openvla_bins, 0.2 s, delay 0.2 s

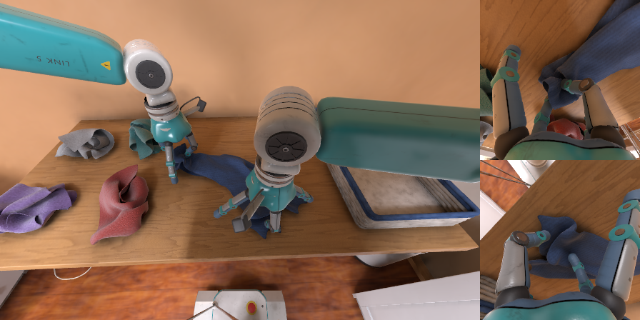R 51 101 358, -1 65 76, -17 -75 64, 44, tips 0 -29 123, 96 0 108, 0 29 123, -96 0 108. L -150 -11 443, 1 66 75, 100 -1 0, 2, tips 0 10 122, 75 0 122, 0 -6 123, -75 0 122. Base. Head 0 48. Camera 354, 0 -67 -74

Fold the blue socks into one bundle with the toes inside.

128 129 129 128 128 128 90 128 128 128 128 128 128 128 128 128 128 128 128 128 128 128 128 128 128 0 128 128 128 128 128 128 128 128 128 128 128 128 128 128 128 128 128
